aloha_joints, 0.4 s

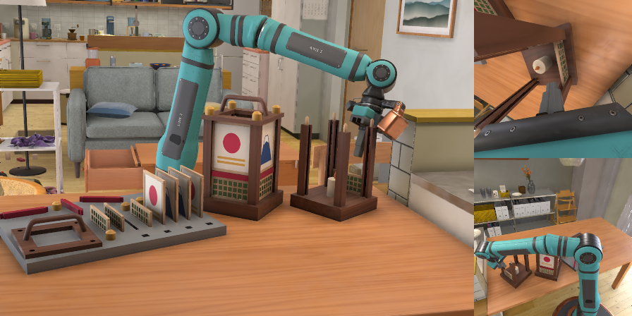R joints -42 6 100 -20 83 29, 568 360 154, 12 -36 -93, -28 88 -38, 0. Camera 1846 -696 519, -86 45 -24, 46 89 3
[-0.741, 0.110, 1.749, -0.352, 1.454, 0.511, 0.00]

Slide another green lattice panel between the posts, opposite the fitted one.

[-0.683, 0.062, 1.652, -0.191, 1.493, 0.403, 0.00]
